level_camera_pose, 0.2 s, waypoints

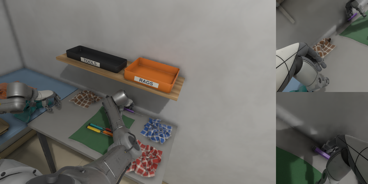R 3 732 797, 0 100 0, 44 0 90, 104, tips 9 -9 133, 25 111 135, 7 113 135, -12 112 131. L -421 669 712, 9 99 14, -53 17 -83, 25, tips 15 -30 134, 25 -71 136, 6 -71 135, -12 -72 132. Base. Camera 752, 7 57 82, 99 -13 0
R501683449500600500544500590104t500500500i500500500m500500500r500500500 L395667428509599514447517417025t500500500i500500500m500500500r500500500 B500500500

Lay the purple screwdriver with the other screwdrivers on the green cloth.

R501683449500600500544500590088t502510501i500490501m500491500r500491500 Lt499500500r500501500
